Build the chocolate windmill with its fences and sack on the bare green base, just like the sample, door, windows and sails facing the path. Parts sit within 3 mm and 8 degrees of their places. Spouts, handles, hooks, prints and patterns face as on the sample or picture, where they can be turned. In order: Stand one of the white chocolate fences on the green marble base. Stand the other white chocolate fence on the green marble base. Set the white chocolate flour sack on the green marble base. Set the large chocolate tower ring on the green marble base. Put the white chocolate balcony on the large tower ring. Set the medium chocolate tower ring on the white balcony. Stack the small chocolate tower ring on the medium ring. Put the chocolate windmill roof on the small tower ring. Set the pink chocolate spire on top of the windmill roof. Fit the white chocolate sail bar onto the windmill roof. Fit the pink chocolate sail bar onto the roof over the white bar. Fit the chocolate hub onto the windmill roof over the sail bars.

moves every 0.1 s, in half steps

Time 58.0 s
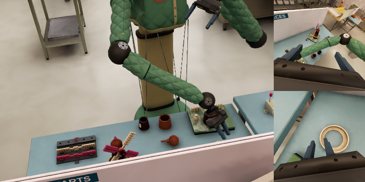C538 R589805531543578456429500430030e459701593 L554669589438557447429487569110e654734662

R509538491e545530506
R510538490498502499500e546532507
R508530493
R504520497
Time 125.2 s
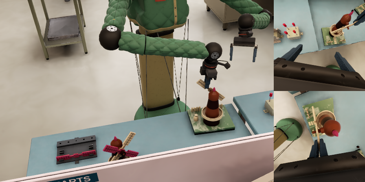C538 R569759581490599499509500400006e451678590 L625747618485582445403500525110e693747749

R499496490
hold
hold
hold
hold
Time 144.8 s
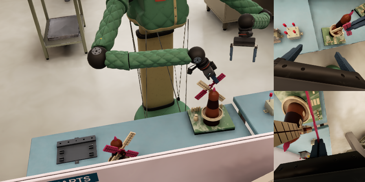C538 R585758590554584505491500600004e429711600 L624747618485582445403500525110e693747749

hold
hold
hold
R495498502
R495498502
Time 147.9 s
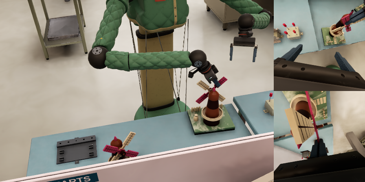C538 R586758582554584505491500600004e431711600 L625747618485582445403500525110e693747749

hold
hold
R497496501
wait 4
R493490501 L496492486500506500500
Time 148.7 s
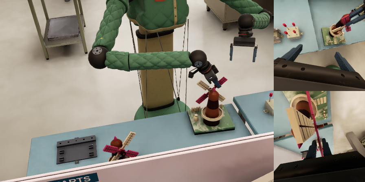C538 R586758581554584505491500600020e431711600 L625747618485582445403500525110e693747749

R486480501e497488496 L492488468500512500500
R478468499 L485480440500522500500
R470458497498498499500 L478476420500532500500
R464448492495492502500 L471472402498538499500
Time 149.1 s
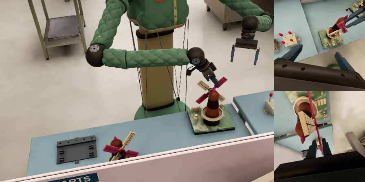C538 R582753581554584505490501600020e427707600 L622744606477582448408499540110e691747736

R457444483490486506500 L466474399497538501460
R450438470485480510500 L459474400499540502460
R441442459480474512500 L453480402500540500460
R432456449479472514500 L447488405498540499460e444500381
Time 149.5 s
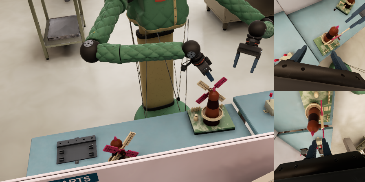C538 R572742575549587503477510597020e422698599 L615740585463582456423499564071e685746713

R425470441476470514500 L440494406497540501460e435500380
R424482436476470514500 L432506413499540502460e432498386
R426496435476470514525 L428518422500540500460e433498397
R427504433476470514500 L423532433498540499460
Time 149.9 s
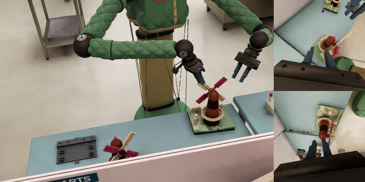C538 R557738561540592498455522587020e415691600 L602742566451581469445499583028e673746691

R427512433476470514500 L420544443497540501472
R429520434476472514500e486488504 L421558461497540501500
R432524433476470514500 L423568478499538502500
R433528434476470514500 L430572494500536500500
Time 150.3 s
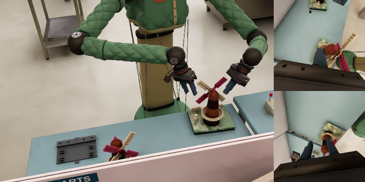C538 R543742546532594490435530570045e408687603 L585754556444581484471499596000e660747678

R437534436476470514500 L442568502498532499500
R437540436475470516500 L459552508498526499500
R440542438475470516500 L475534509499516502500
R443544437476470514500 L492514507500508500500
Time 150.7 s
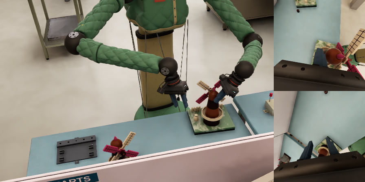C538 R529751532525595480419532549045e404688605 L576766557442581494490500599000e654750675

R445548438476472514500e502512501 L497504505500502500500
R446550441476472514500e504514500
R447552439476470514500e507516499
R451556444476470514500 Le485502490
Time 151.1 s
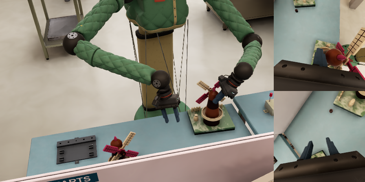C538 R518762519521593470408529525045e402690606 L575766557442581495491500600000e654750675

R454558446474470513500
R454562446476470514500
R456564447476470514500
R461564451474472513500
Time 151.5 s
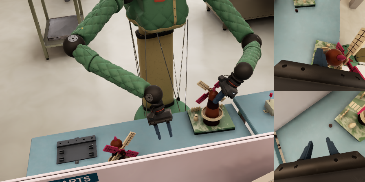C538 R508775506520589459402522499045e401694607 L575766557442581495491500600000e653751675

R465570456474472513500e523532495
R467574457476470514500
R473572458476470514500
R478572465477472513500
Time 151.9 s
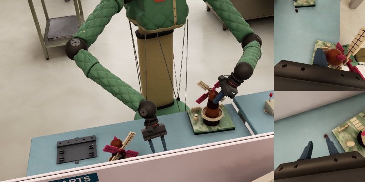C538 R501791497522583449404510476045e403700608 L575766557442581495491500600000e653750675

R481568472480476512500
R487550482485482510500
R494528490490488506500e531520489
R498510499e526510489
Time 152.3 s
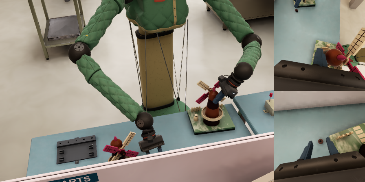C538 R498803491524579443408500461045e406705608 L575766557442581495491500600000e653750675

R499500502
hold
hold
hold
hold
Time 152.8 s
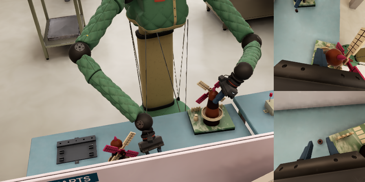C538 R498803491524578443408500461045e406705608 L575766557442581495491500600000e653750675

R503496504 L504496502
R504496505
hold
R503496506
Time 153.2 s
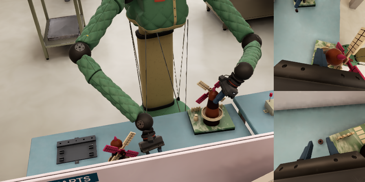C538 R498803491524578443408500461045e406705608 L576766557442581495491500600000e654750675

hold
hold
R502512496
R504530493497500501500
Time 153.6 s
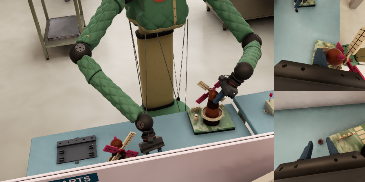C538 R499805491524578443408500461045e407706608 L576766557442581495491500600000e654750675

R508544490
R507544488
R508532490
R504520497 L503496504
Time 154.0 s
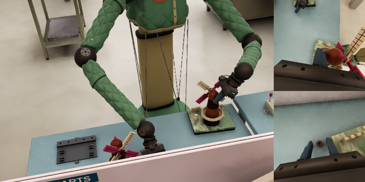C538 R500814488524578442408500461045e412712607 L576766557442581495491500600000e654750675

R504506502
hold
R501496503
R501496503500500500474
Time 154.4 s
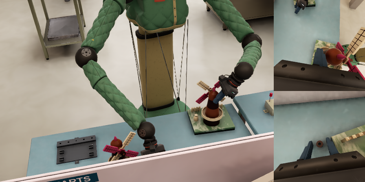C538 R500815488524578442408500461045e413712607 L576766557442581495491500600000e654750675

hold
hold
hold
hold
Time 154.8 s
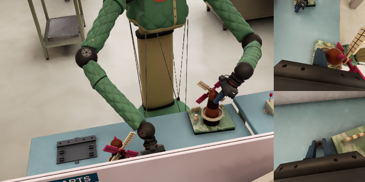C538 R500815488524578442408500461021e413712607 L576766557442581495491500600000e654750675

hold
hold
R500496504500500500496
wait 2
R503496504
R503494504
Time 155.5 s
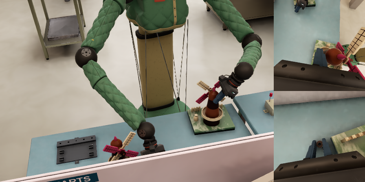C538 R500815488524578442408500461021e413712607 L576766557442581495491500600000e654750675

R502484505
R501472507498498504500e516490488
R500456512497492510500e507474488
R503444520499484515500
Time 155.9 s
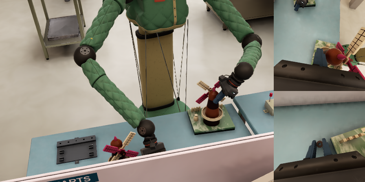C538 R500810488523578441409497459021e411709606 L576766557442581495491500600000e654750675

R501434528497478521500
R502430533496474525500
R507432538495472527500
R508434543494472528500e496452491
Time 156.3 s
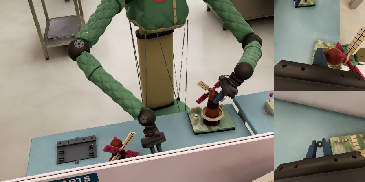C538 R500797494520579443419481444021e405699606 L576766557442581495491500600000e654750675

R510436549494472528500
R513440551495472529500
R516444554495472529500
R519446556495470529500
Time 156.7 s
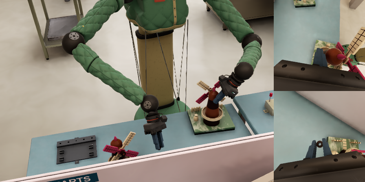C538 R502785504516580443438463431021e401688607 L576766557442581495491500600000e654750675

R520452559495472527500e508460490
R523454563495472527500e510462490
R525458566494472528500
R526464564495472529500
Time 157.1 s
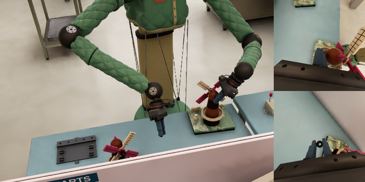C538 R506776517511580442462449423021e399679607 L576766557442581495491500600000e654751675

R528466565495472529500
R532470567494470528500
R533474568494472528500
R533476568494472528500e533472481
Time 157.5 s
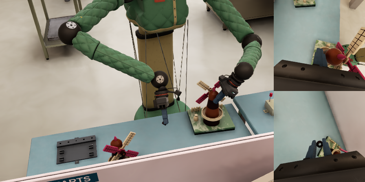C538 R512770530507580440490441420021e400674605 L576766557442581495491500600000e654751675

R533478568495472529500
R536482568495472529500
R538486568495472529500
R539486567494472528500
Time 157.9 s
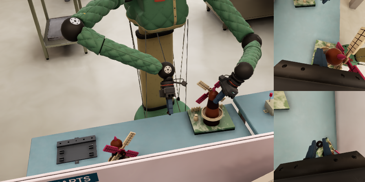C538 R519767544503578438519438424021e406668602 L576766557442581495491500600000e654750675

R539488567494472528500e552478476
R538492564495472527500e556478476
R543490567494472528500e562480474
R543496567494472528500e571488475
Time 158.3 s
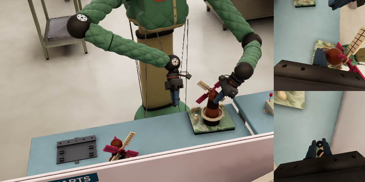C538 R527765557501576434546441433021e416662598 L576766557442581495491500600000e653750675

R544496565494472528500e575484475
R545496563495472529500e577484476
R547498564495472529500e586484476
R549500561494472528500e585488478
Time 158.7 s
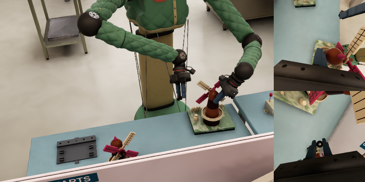C538 R536765570500573431569451447021e430658594 L576766557442581495491500600000e653750675

R551500562494470528500e593484480
R550502559495472527500
R553502556494472528500
R554506555494472528500
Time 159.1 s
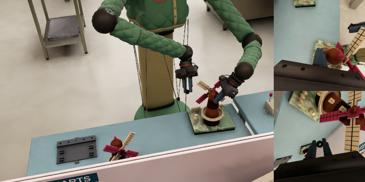C538 R547766582500569428587464466021e449654591 L576766557442581495491500600000e653750675

R558506552494472528500
R559504546495472527500
R564504537495472527500e604484502
R566502529495472527500
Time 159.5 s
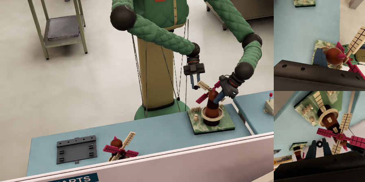C538 R559768591502566425597482487021e471651590 L576766557441581495491500600000e654750675

R568502517494472528500
R567498502495474527500
R553496490495478522500
R538494484496482516500
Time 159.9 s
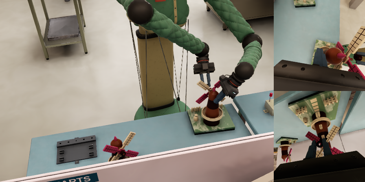C538 R573768592504563423600501505021e489647593 L576766557441581495491500600000e653750675

R517494489498490508500
hold
hold
hold
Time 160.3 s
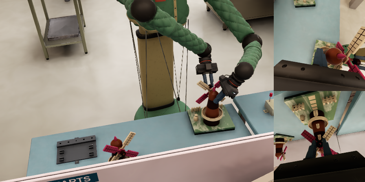C538 R576768591505563422599505510021e492645594 L576766557441581495491500600000e653750675

hold
hold
hold
R495498502
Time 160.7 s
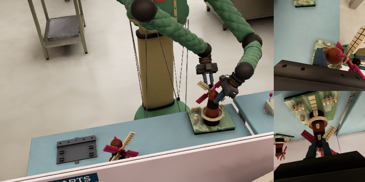C538 R576768591505563422599505510021e492646594 L576766557441581495491500600000e654750675

hold
hold
R497498501
hold
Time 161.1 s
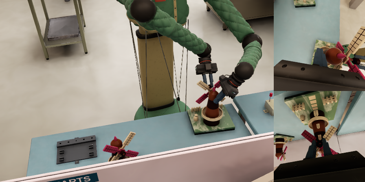C538 R575768590505563422599505510021e492646594 L576766557441581495491500600000e653750675

R497498501 L495498504
R495496497 L492498507
R494494494 L492498511
R497494494 L492498514
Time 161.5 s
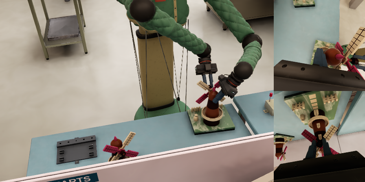C538 R575768589505563422599505510021e491645594 L575766558441581495491500600000e654751675

R498496495 L495498513
R498498495 L497498510
R498498492 L498496508
R498498492 L498498508
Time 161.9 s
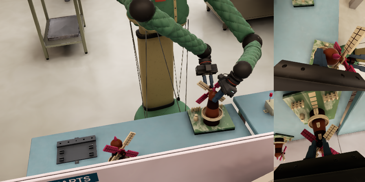C538 R575768588505563422599505510021e490645594 L575766560441581495491500600000e654751677

R498496492 L498496508
R499496490 L497498510
R499496490 L497498510
R498496492 L497498510
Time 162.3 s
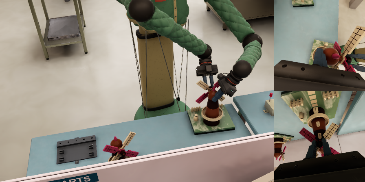C538 R575768586505563422599505510021e490645594 L575767561441581494491500600000e655752678

R498496495 L497496510
R497496496500500500500
hold
L497498505
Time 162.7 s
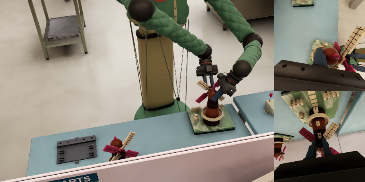C538 R575768586505563423599505510021e489645594 L575766562441581494490500600000e655752678

hold
hold
L497498501
R498498499 L497498496
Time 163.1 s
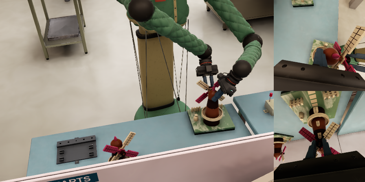C538 R575768585505563423599505510021e489645594 L575767561441581494491500600000e655752678

L498498492
L499496490
L499496493
hold
